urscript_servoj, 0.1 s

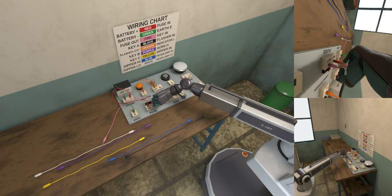R joints -35 94 163 49 -52 -125, 641 544 90, 67 45 -59, -56 83 -1, 4, tips 17 31 104, 18 65 105, 6 36 87, -9 31 78, -18 33 70. Torso joints 479. Base. Camera 80 807 841, 61 -23 -76, -39 -92 -3
servoj([-0.6067, 1.6366, 0.163, 0.8528, -0.9018, -2.1840])
rq_move(243)
set_thumb([0.017, 0.031, 0.104])
set_index([0.018, 0.065, 0.105])
set_middle([0.006, 0.036, 0.087])
set_ring([-0.009, 0.031, 0.078])
set_little([-0.018, 0.033, 0.070])
set_torso([0.479])
set_base([0.000, 0.000, 0.0000])

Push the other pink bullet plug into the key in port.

servoj([-0.6066, 1.7025, 0.162, 0.7927, -0.9830, -2.0766])
rq_move(244)
set_index([0.018, 0.064, 0.105])
set_middle([0.006, 0.036, 0.086])
set_little([-0.017, 0.033, 0.070])
